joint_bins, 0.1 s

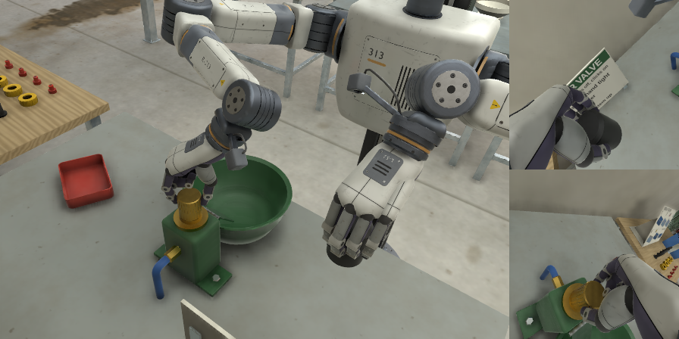R joints 103 30 -100 96 68 -104 117, 592 -173 976, 0 0 -100, 58 -82 0, 20, tips 15 24 124, 15 74 124, 6 44 72, -10 40 63, -21 39 57. L joints 105 40 -85 106 75 -81 58, 567 115 1072, 0 0 -100, -99 17 0, 47, tips 15 -14 124, 21 -76 126, 4 -77 126, -12 -69 122, -28 -70 110. Torso joints 627. Base. Camera 962 214 1508, -63 -42 -65, -59 81 5

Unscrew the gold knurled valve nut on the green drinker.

128 129 128 129 128 129 126 8 128 128 128 129 127 127 128 128 128 128 128 128 128 128 127 128 128 128 128 128 128 128 85 128 128 128 128 128 128 128 128 128 128 128 128 128 128 128 128 128 128 128
